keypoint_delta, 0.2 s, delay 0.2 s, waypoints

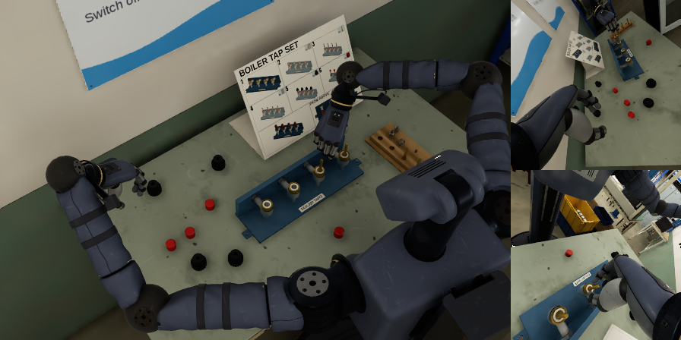R 217 1173 904, 0 100 1, -41 0 -91, 9, tips 15 30 124, 16 64 125, 6 43 74, -10 41 65, -22 39 59. L -288 1046 675, 0 100 0, -62 0 -78, 35, tips 15 -22 124, 24 -72 125, 6 -72 126, -10 -40 66, -21 -39 59. Base. Camera 2139, 0 81 58, 100 0 0

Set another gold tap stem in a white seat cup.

R610480541498500494502500502t500500500i500499500m500500501r500501499l500500499 L501500502503499503498499496t500500500i500500500r500500499l500500499 B500500499
